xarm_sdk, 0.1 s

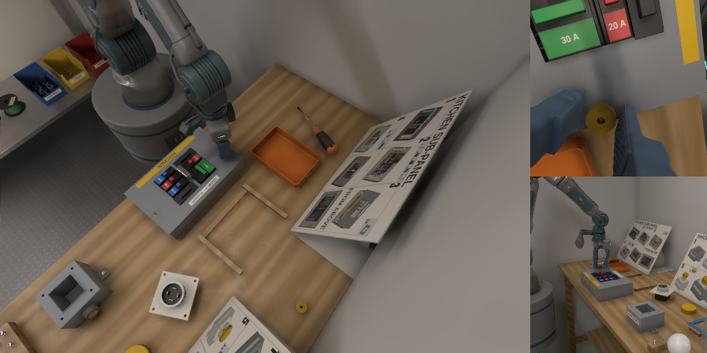R 408 -15 84, -9 6 -99, -86 50 11, 33. Base. Camera 781 -261 713, -30 34 -89, 76 65 -1
arm.set_servo_cartesian([407.6, -15.5, 83.5, 173.9, 0.3, -120.3])
arm.set_gripper_position(309)
base.move(0.0, 0.0, 0.0)

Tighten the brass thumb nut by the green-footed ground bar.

arm.set_servo_cartesian([406.4, -22.7, 83.5, 173.8, 0.3, -91.3])
base.move(0.1, 0.0, 0.0)
